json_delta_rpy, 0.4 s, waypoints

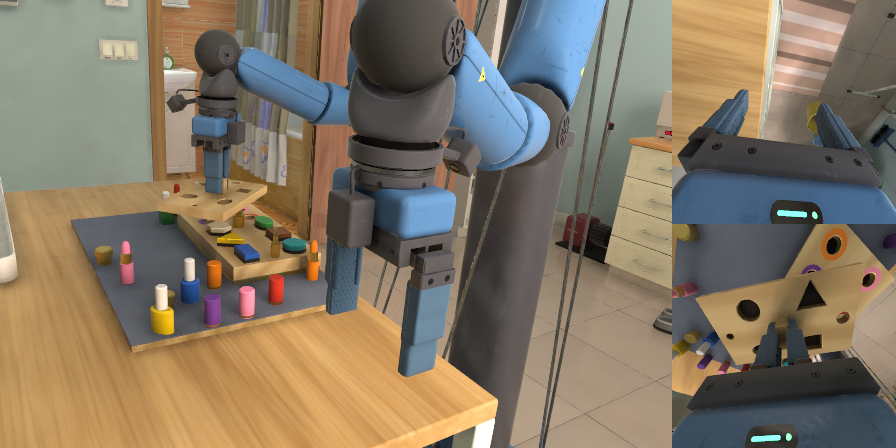R 415 -217 138, 0 -1 -100, -73 -69 0, 14. L 505 385 185, 0 0 -100, 0 100 0, 94. Base. Camera 761 705 409, -52 -79 -32, -85 53 7

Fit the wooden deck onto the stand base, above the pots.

{"right": {"position": {"x": -29.2, "y": 30.2, "z": 1.3}, "rotation": {"roll": 0.2, "pitch": 0.0, "yaw": 25.7}, "grip": 0.09}, "left": {"position": {"x": -0.2, "y": 0.1, "z": 0.1}}, "base": {"forward": 0.1, "left": 0.1, "turn_left": 0.0}}
